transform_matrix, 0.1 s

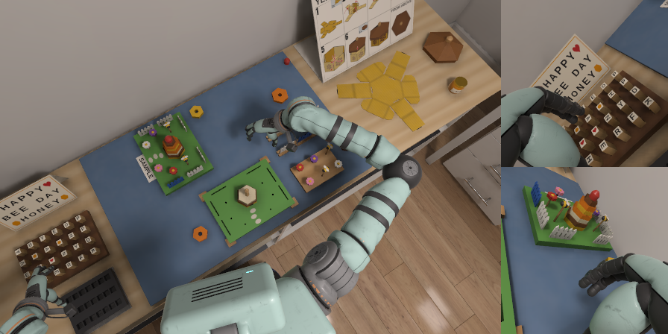R 499 -318 118, -7 8 -99, 78 63 -1, 64, tips 12 1 105, 20 77 105, 6 78 105. L 418 353 172, 0 0 -100, -100 0 0, 81, tips 13 10 103, 18 -89 104, 3 -89 105. Base. Camera 161 -66 1098, 27 -17 -95, -53 -85 0
right matrix: -0.625 0.777 -0.075 0.499 0.773 0.629 0.078 -0.318 0.108 -0.009 -0.994 0.118; gripper: 0.064; thumb: 0.012 0.001 0.105; index: 0.020 0.077 0.105; middle: 0.006 0.078 0.105
left matrix: 0.001 -1.000 -0.002 0.418 -1.000 -0.001 0.001 0.353 -0.001 0.002 -1.000 0.172; gripper: 0.081; thumb: 0.013 0.010 0.103; index: 0.018 -0.089 0.104; middle: 0.003 -0.089 0.105
base: 0.000 0.000 0.000

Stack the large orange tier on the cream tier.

right matrix: -0.532 0.845 -0.042 0.534 0.843 0.534 0.058 -0.359 0.071 -0.005 -0.997 0.108
left matrix: 0.002 -1.000 -0.003 0.418 -1.000 -0.002 0.001 0.353 -0.001 0.003 -1.000 0.171
